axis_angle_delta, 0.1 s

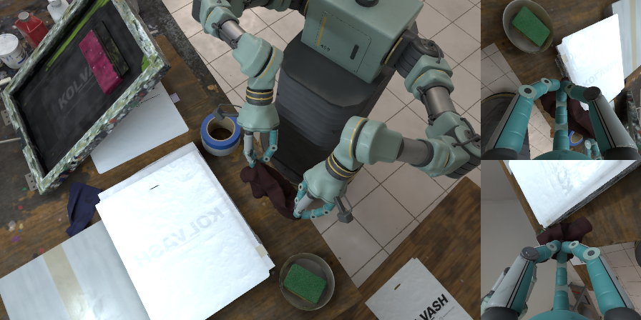R 601 66 213, 49 37 -79, -85 -3 -53, 1, tips 0 -8 148, 6 5 147, -8 6 148. L 632 223 211, 48 -9 -87, 86 -14 49, 0, tips 0 7 147, 10 -4 146, -5 -2 147. Camera 901 269 1029, -31 -26 -91, -64 77 0

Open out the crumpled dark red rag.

right position: -0.4 0.0 4.2; rotation: -0.09 -0.90 0.43 4.7; gripper: 0.0; thumb: 0.0 1.0 -0.5; index: -0.8 -0.7 -0.5; middle: 1.0 -0.7 -0.6
left position: -0.2 0.1 4.4; rotation: -0.10 -0.99 0.00 4.2; gripper: 0.5; thumb: 0.0 -1.6 -0.9; index: -1.7 0.9 -1.1; middle: 1.8 1.0 -1.3
